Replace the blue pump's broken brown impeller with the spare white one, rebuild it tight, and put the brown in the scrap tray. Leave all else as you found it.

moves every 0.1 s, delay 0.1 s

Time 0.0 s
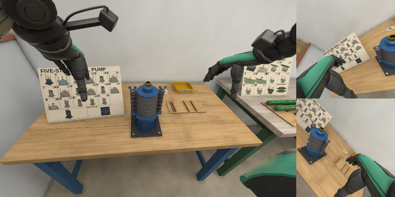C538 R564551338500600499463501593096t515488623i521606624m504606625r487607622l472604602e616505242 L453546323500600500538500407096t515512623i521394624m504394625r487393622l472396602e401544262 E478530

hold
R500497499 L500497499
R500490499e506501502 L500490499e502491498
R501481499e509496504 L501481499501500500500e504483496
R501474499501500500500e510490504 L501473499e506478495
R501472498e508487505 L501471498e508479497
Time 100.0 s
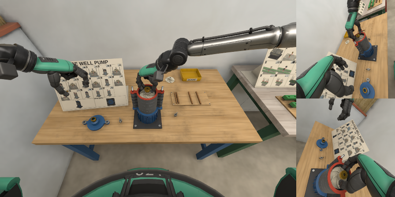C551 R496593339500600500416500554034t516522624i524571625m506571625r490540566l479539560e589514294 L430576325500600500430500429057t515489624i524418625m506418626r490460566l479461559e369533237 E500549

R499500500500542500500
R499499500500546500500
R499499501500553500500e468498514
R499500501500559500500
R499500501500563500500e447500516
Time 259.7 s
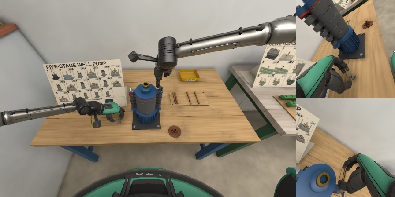C551 R510590349501600499505501600039t520519625i524572625m506572625r490540566l478539559e586514296 L453644331500600500419500442028t515475625i524432625m506432625r490460566l478461560e381552268 E500549

R513500493t490503500
R512500490t486500500
R512501488
R508501486t480493500
R504500485t477488501
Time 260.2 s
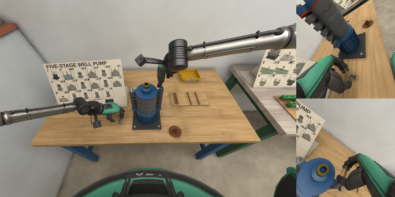C551 R513590345499600500499500600026t529532623i524572625m506572625r490540566l478539559e592515293 L453644331500600500419500442028t515475625i524432625m506432625r490460566l478461560e382552267 E500549

R499500488t474482502
R495501492t474477502
R495502498t472474501
R496502502t474472500
R499502506t477472499e491498504
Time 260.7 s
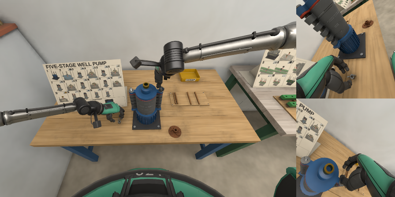C551 R509590344499600500499500600026t516532622i524572625m506572625r490540566l478539559e589515295 L453644331500600500419500442028t515475625i524432625m506432625r490460566l478461560e381552267 E500549

R501503508t480473498
R505503509t483476498
R510503510t486481498
R516503507500500499500t487485498
R520504502t488490498
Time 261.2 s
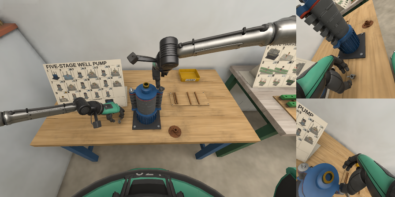C551 R507589348499600500499500600045t510513624i524572625m506572625r490540566l478539559e587514296 L453644331500600500419500442028t515475625i524432625m506432625r490460566l478461560e381552268 E500549

R521505496t485495498
R520505492t482498498
R518506489t478498498
R517506487t474497497
R515506486t472495497
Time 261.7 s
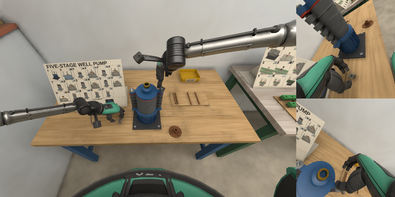C551 R512589347499600501499499600040t524517625i524572625m506572625r490540566l478539559e591515294 L453644331500600500419500442028t515475625i524432625m506432625r490460566l478461560e382552267 E500549

R511506485t469491497
R510506486t467488498
Rt467486498
Rt493498499
Rt515506502
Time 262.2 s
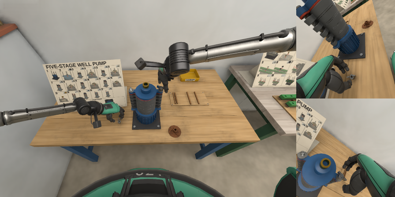C551 R513590342500600500499500600044t494513622i524572625m506572625r490540566l478539559e592515293 L452643331500600500419500442028t515475625i524432625m506432625r490460566l478461560e380552268 E500549

Rt520507503
Rt515506501
R498499499
R498499499
R498500500
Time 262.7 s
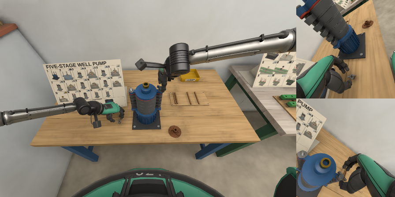C551 R513590342500600500499500600036t515521624i524572625m506572625r490540566l478539559e592515293 L453643331500600500419500442028t515475625i524432625m506432625r490460566l478461560e381552268 E500549

hold
hold
hold
hold
R494499500e493496503
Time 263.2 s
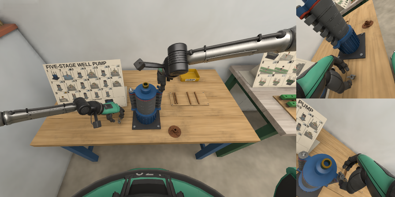C551 R512590342500600500499500600036t515521624i524572625m506572625r490540566l478539559e592515293 L453644331500600500419500442028t515475625i524432625m506432625r490460566l478461560e381552268 E500549

R489500501
R487500504
R490499508
R493499510
R495500511
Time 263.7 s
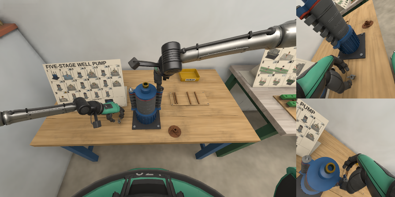C551 R508590344500600500499500600036t515521624i524572625m506572625r490540566l478539559e587514296 L453643331500600500419500442028t515475625i524432625m506432625r490460566l478461560e381552268 E500549

R499500512
R503500512
R509499508
R513499503
R513500497
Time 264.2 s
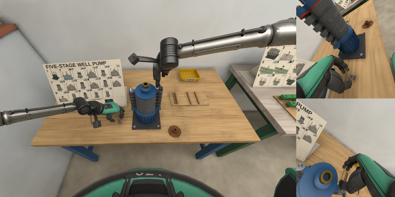C551 R508590349500600500499500600036t515521624i524572625m506572625r490540566l478539559e586515296 L453643331500600500419500442028t515475625i524432625m506432625r490460566l478461560e381552267 E500549

R511500493e509497494
R510501490t493498501e509497494
R509501488t490494501e509497494
R506501485t489490501
R502502483t486485502
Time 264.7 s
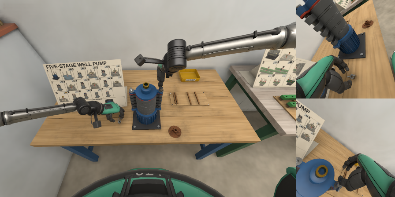C551 R513590346500600501499499600024t523534622i524572625m506572625r490540566l478539559e591515293 L453644331500600500419500442028t515475625i524432625m506432625r490460566l478461560e381552267 E500549

R496502484t485479503
R492502487t485473503
R490502492t486467504
R490501496t489463503
R491501500t493459503
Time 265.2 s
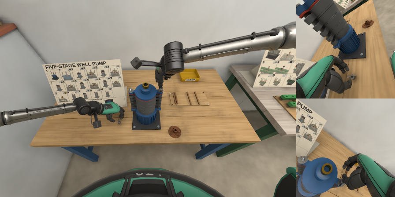C551 R510590344500600501499499600017t512540620i524572625m506572625r490540566l478539559e589515294 L453644330500600500419500442028t515475625i524432625m506432625r490460566l478461560e381552267 E500549

R493502500t496458502
R496502498t500459501
R498503493t503461500
R502503485t506463500
R505504477t508465500
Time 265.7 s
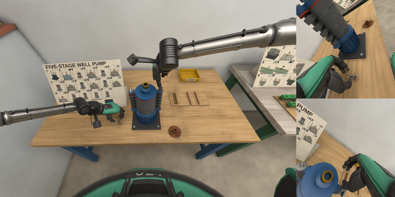C551 R507590347500600501499499600032t506526623i524572625m506572625r490540566l478539559e586515295 L453644330500600500419500442028t515475625i524432625m506432625r490460566l478461560e381552267 E500549

R508504472t509464500e509498494
R508505470t508461500e509498494
R505505474t506458501e506498496
Rt504454502e502501499
hold
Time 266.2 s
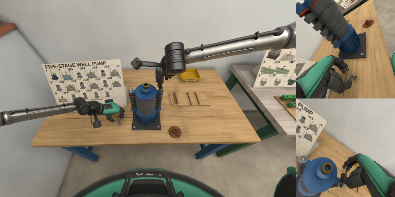C551 R510590340500600500498500600032t523526624i524572625m506573625r490540566l478539559e590514292 L453644330500600500419500442028t515475625i524432625m506432625r490460566l478461560e381552266 E500549

Rt496499500
Rt495520501
Rt495523501
hold
R501500501t499507499
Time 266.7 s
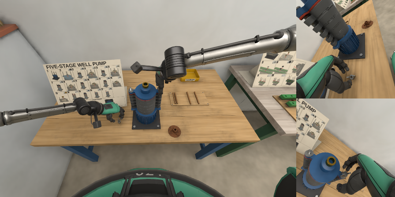C551 R510591339500600500499500600043t516514625i524572625m506573625r490540566l478539559e590514294 L452644331500600500419500442028t515475625i524432625m506432625r490460566l478461560e381552268 E500549

R502500502
hold
hold
R501500501
hold
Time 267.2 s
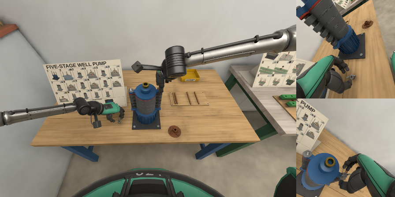C551 R511591340500600500499500600036t515521624i524572625m506573625r490540566l478539559e590515294 L452643331500600500419500442028t515475625i524432625m506432625r490460566l478461560e381552268 E500549

Ri500499500m500499500
R500500499500496500500i501500500
R500499499500490500500t500504499i500498499m500497499r500500499
R500499500500481500500t500502500i500497500m500497500r500499500
R500499500500474500500t500502500i499499500m500499500r500500499e518501488
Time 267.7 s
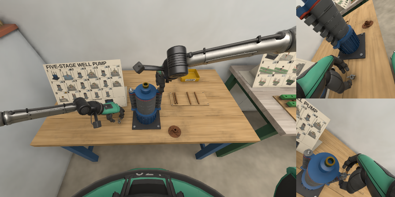C551 R511591340500600500492500600034t515522624i524572625m506571625r490540566l478539559e592515293 L453644331500600500419500442028t515475625i524432625m506432625r490460566l478461560e381552268 E500549

R500499500500475500500t500498501i500501501r500500501
R500499500500480501500t500500501i500501500m500499500r500501500
R500499500500488501500t500506499i500497500m500496499r500500499l501500499
Rt500503500i500497500m500499500r500500499l501500500
R500499500500499500500t500506499i500497500m500498500
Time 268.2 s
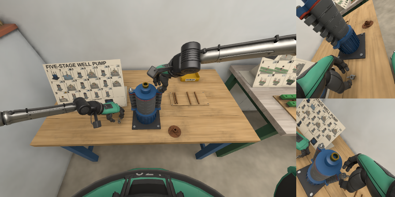C551 R511591340500600500457500590028t515526624i524569625m506568625r490540565l479539559e598516288 L453643331500600500419500442028t515475625i524432625m506432625r490460566l478461560e380552268 E500549

Rt500499500i500499500m500501500r500500501l500500501
hold
Rt500497500i500501500m500501500
hold
R500500499
R500500497
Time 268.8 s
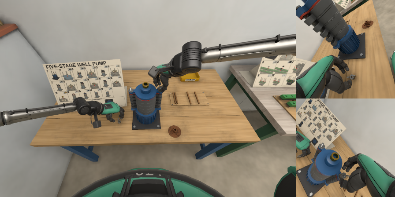C551 R511591340500600500457500590029t515525624i524568625m506568625r490540566l479539560e598516288 L453643331500600500419500442028t515475625i524432625m506432625r490460566l478461560e381552268 E500549

R500499495
hold
hold
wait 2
R501499500
hold
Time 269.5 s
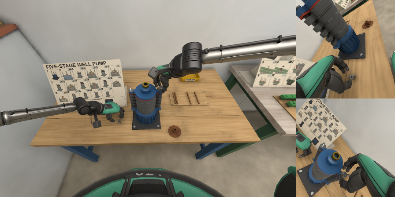C551 R511590339500600500457500590029t515525624i524569625m506568625r490540566l479539560e599516288 L453643331500600500419500442028t515475625i524432625m506432625r490460566l478461560e381552268 E500549

hold
hold
Rt500504500i500495500m500496500
hold
Ri500495500m500496500
Rt500503500i500495500m500496500
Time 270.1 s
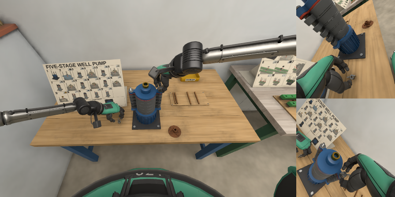C551 R511590339500600500457500590022t515528624i524564625m506565625r490540566l479539560e599516288 L453643331500600500419500442028t515475625i524432625m506432625r490460566l478461560e381552268 E500549

Rt500503500i500495500m500496500
Rt500503500i500495500m500496500
Rt500503500i500495500m500495500
Rt500503500i500495500m500500501
Rt500503501i500499500m500501500
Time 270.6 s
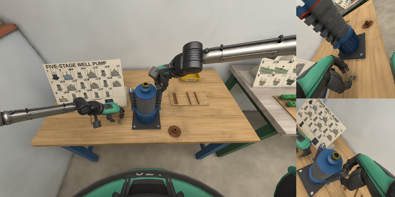C551 R511590339500600500457500590013t515532624i524558626m506560625r490540566l479539560e599516288 L453643331500600500419500442028t515475625i524432625m506432625r490460566l478461560e381552268 E500549

Rt500503499i499498499m500497499
Rt501508497i499496498m500494497r500500497l500501498
Rt500506497i499495498m500495498l501500497
Rt500507498i499494498m500495498r500500497l501500497
R500499499t501509497m499495498r500500497l501501497
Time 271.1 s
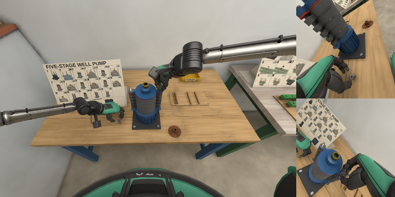C551 R511590339500600500457500590010t515533624i524557625m507560625r490540564l479539558e599516288 L453643331500600500419500442028t515475625i524432625m506432625r490460566l478461560e381552268 E500549

Rt501510497m499494498r500500497l501500497
Rr500500497l500500498
Ri499494498r500500497l500500498
R500500499500513500500l500500498e494506506
R500501499500537500500r500501497l500501498
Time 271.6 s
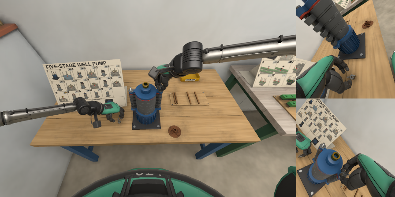C551 R511590339500600500458500591009t515534623i524556625m506560625r490540559l479540554e599516288 L453643331500600500419500442028t515475625i524432625m506432625r490460566l478461560e381552268 E500549

R500501499500556500500t501510497m500494497
R499501500500563500500t501512497i498492497m500493497l500501499e451502530
R499501500499565499500t502513496m500492497r500501499l500501499e444498528
R500501499499565499500t503514496i498492497m500492497e444499523
R500501499500565499500r499501499l500501499e448504518
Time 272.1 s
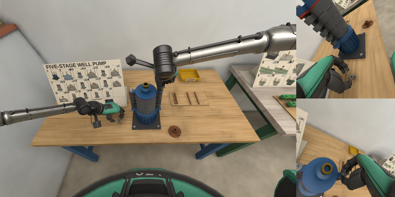C551 R511590339499600500552501585009t514534623i524556625m506560625r490541557l478541551e577517301 L453643331500600500419500442028t515475625i524432625m506432625r490460566l478461560e381552268 E500549

R500501498500564499500r499501499e450499512
R499500498499551499500t503514495
R499500498499527499500e480500503
hold
R500500498500501500500
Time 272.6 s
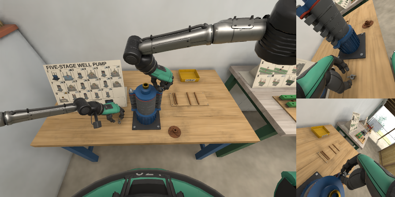C551 R511591339500600500597500523008t515535623i524556625m507560626r490542556l478542551e562518304 L453644331500600500419500442028t515475625i524432625m506432625r490460566l478461560e381552268 E500549

hold
hold
R500499499
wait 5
Rt504513496m499491496r500501500
hold
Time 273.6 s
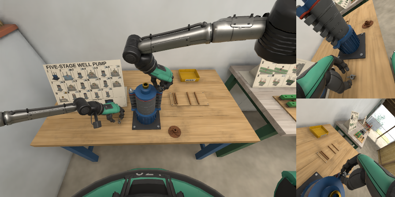C551 R511591339500600500598500522008t515535623i524556625m507560625r490542556l478542551e562518304 L453644331500600500419500442028t515475625i524432625m506432625r490460566l478461560e381552268 E500549

Rt503509497i498494498m500494497
Rt500503499i499498499m500499499r500499500
Rt499500500i500501500m500501500
Rt499499500i500501500m500502500
Rt500498500i500502500m500502500
Rt500497500i500502500m500503500
Rt500494500i500508499m500507500r500500502l500499501
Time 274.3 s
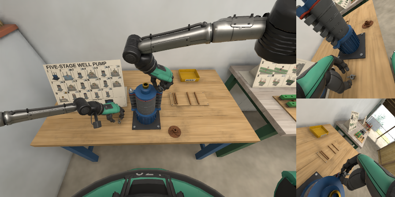C551 R511591339500600500598500522014t515532624i524559626m506562625r490542556l478542551e562518305 L453644331500600500419500442028t515475625i524432625m506432625r490460566l478461560e381552268 E500549

Rt500489500i500515499m500510500r500500504l500498504
Rt500492501i499513500r500499503l501497504
Ri499506501r500499506l501499505
Rt500498500
Rt500499500i500499500r500499504l500500503
